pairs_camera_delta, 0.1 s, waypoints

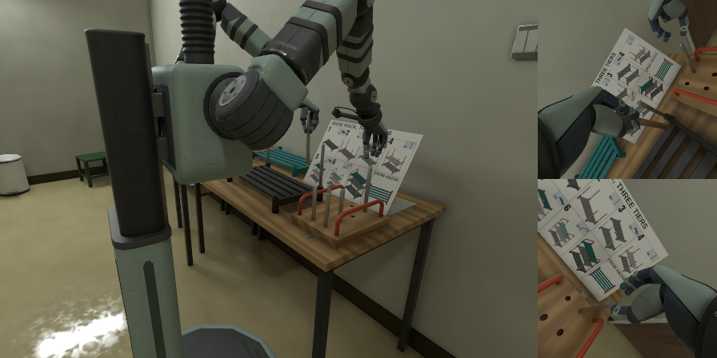R 314 -76 909, -1 94 33, 77 -20 61, 28, tips 13 19 104, 20 60 105, 5 60 105, -8 34 55. L 138 -170 1024, -1 95 33, -94 11 -32, 4, tips 11 -30 105, 20 -43 106, 5 -49 105, -8 -36 47. Base. Camera 1147, 1 -94 -33

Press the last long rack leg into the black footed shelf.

R: position x=+0 y=+47 z=+16 rotation rx=+0.3 ry=-0.8 rz=-0.2 grip=-1 thumb thumb_x=+0 thumb_y=+1 thumb_z=+0 index index_x=+0 index_y=-2 index_z=+0 middle middle_x=+0 middle_y=-1 middle_z=+0 ring ring_x=+0 ring_y=+0 ring_z=-1 | L: position x=+1 y=+0 z=+0 rotation rx=+0.1 ry=+0.0 rz=+0.1 grip=-4 thumb thumb_x=+2 thumb_y=-10 thumb_z=-3 index index_x=+0 index_y=+1 index_z=-2 middle middle_x=+0 middle_y=+3 middle_z=-1 ring ring_x=+0 ring_y=+1 ring_z=+1 | base forward=+0 left=+0 turn_left=+0.0
